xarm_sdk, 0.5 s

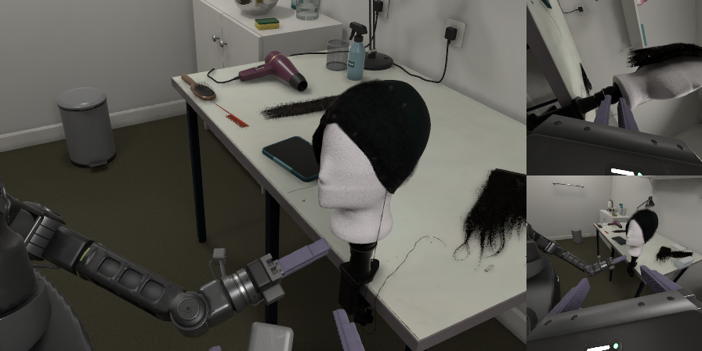R 329 -187 334, 43 79 -44, 90 -33 29, 110. L 599 146 92, 97 -4 24, -23 -50 83, 17. Camera 173 -464 721, 38 75 -54, 89 -45 0
right.set_servo_cartesian([329.2, -187.3, 334.3, 146.6, -58.5, 99.5])
right.set_gripper_position(850)
left.set_servo_cartesian([599.4, 146.0, 91.6, 73.8, -29.8, 95.6])
left.set_gripper_position(129)

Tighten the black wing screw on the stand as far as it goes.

right.set_servo_cartesian([329.3, -187.3, 334.4, 146.5, -58.5, 99.5])
left.set_servo_cartesian([636.5, 143.2, 99.7, 73.8, -29.9, 95.1])
